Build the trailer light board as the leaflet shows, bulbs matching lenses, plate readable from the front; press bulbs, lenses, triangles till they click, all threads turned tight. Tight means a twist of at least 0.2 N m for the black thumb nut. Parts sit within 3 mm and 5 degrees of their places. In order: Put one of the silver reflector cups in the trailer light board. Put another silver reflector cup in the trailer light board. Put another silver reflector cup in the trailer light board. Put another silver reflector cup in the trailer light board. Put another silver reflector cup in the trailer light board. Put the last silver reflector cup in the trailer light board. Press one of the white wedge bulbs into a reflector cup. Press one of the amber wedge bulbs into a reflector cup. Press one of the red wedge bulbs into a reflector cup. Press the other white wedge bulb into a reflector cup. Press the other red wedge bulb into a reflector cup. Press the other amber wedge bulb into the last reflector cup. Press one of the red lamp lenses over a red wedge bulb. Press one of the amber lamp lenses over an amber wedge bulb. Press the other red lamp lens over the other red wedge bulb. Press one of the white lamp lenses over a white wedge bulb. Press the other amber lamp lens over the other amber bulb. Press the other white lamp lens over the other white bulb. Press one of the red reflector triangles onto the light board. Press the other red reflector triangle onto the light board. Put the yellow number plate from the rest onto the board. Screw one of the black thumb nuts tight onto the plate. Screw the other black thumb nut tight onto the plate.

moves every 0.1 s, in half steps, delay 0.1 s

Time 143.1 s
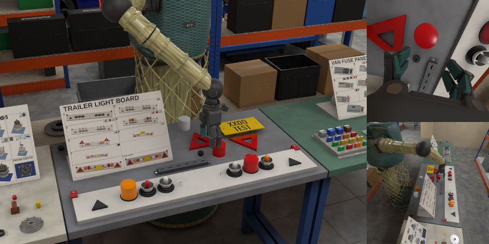C529 R531740648500600499535499406085e440605661

R532502528
R519502516
R508500507
hold
hold
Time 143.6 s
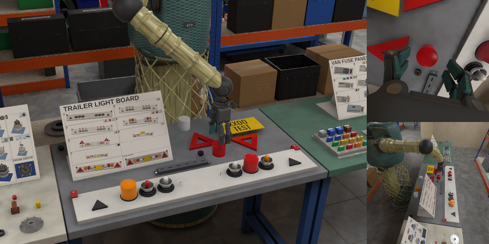C529 R539741655500600499535500406085e449605661

hold
R502500501
hold
R501500498
R499500497
hold
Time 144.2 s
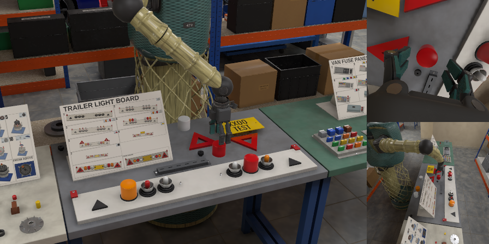C529 R540741655500600500535500406085e449605661

hold
hold
R502518505e503518497
R502536507502498501500
R500546504
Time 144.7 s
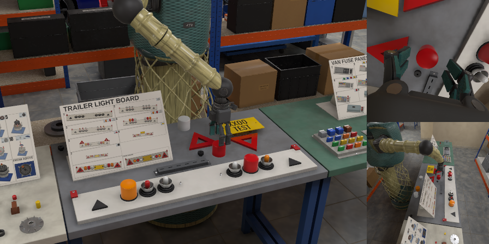C529 R540744655500600500535500406085e449607661

R502546501
R502538501
R500524500e505520498
R500510500e496510499
hold
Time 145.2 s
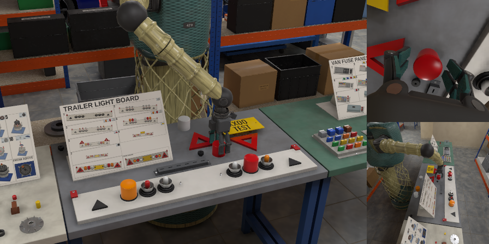C529 R540754655499600501536501407085e452614660

hold
R499498502500500500461
hold
R500500500
hold
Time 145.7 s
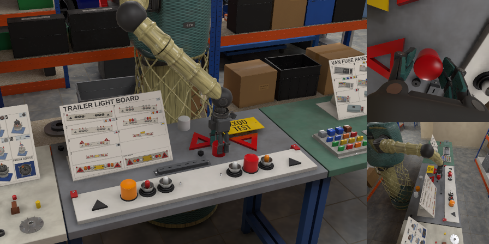C529 R540754656500600500536501407057e452614660

R500498500
R499484497
R494468493
R480454481e469472503
R462450466e449470504
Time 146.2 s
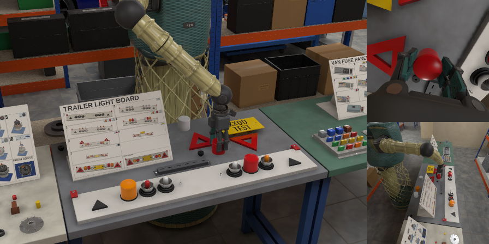C529 R539749654500600500536500407057e451611660

R442452445500500500500e429476504
R426458432e418482506
R417464422e419484509
R414470419e423490510
R415474417e425500511
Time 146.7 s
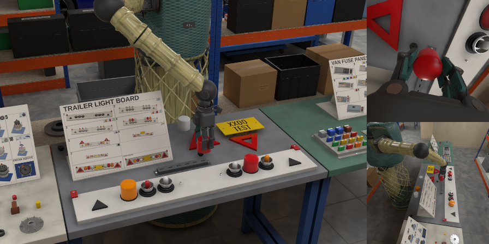C529 R520737637500600500536500407057e431605661

R417478417e433500512
R415482415e442504511
R414484414e446508511
R414488412e451514511
R416492413e460518508
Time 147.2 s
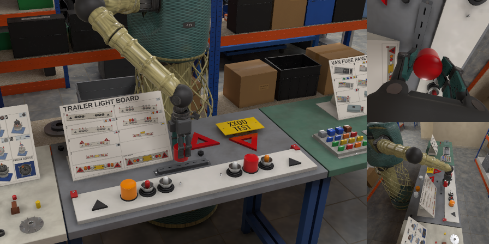C529 R496732613500600501536501407057e413606664

R418496414e467520506
R423498418e474522505
R430504427e484522502
R441506436e491522501
R455508450e496522499
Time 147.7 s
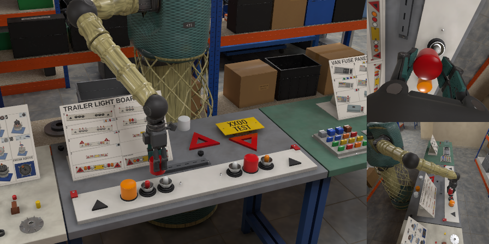C529 R475732591500600501535501407057e405613666

R465508463
R475508475
R486506486
R496502494
hold
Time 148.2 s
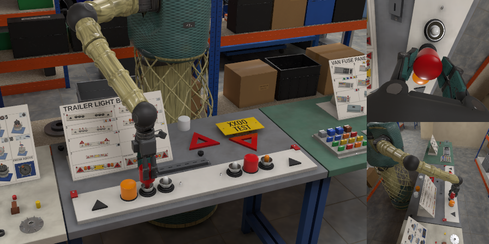C529 R468734582500600501536501407057e404617665

hold
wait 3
R501496503
hold
hold
hold
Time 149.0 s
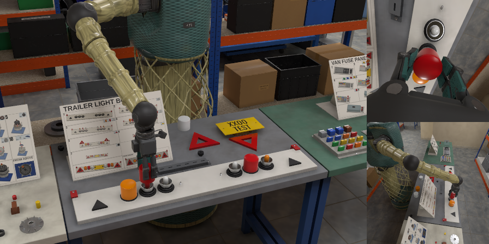C529 R468734583500600500535500406057e404617665

R501516503
R501532503
R501542503
R502544501
R501538503
